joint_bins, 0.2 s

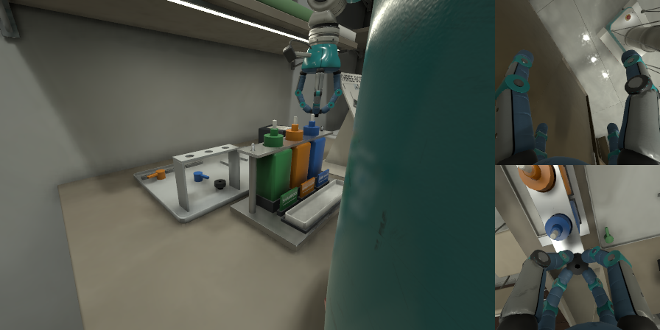R joints 55 133 -70 117 -64 73 -106, 231 -578 183, -1 0 -100, 23 -97 -1, 20, tips 0 -16 123, 16 0 122, 0 18 123, -17 0 123. L joints 84 96 -58 114 -66 103 -48, 358 397 278, 0 0 -100, 0 -100 0, 126, tips 0 73 123, 73 0 123, 0 -73 123, -73 0 123. Torso joints 479. Base. Head -60 20. Camera 123 -80 222, 47 -81 -35, -86 -51 0

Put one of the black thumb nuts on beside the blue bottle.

134 139 120 132 131 127 81 11 128 128 128 128 128 128 128 128 128 128 128 128 128 128 128 128 128 128 128 255 128 128 128 128 128 128 128 128 128 128 128 128 128 128 128 128 128 128
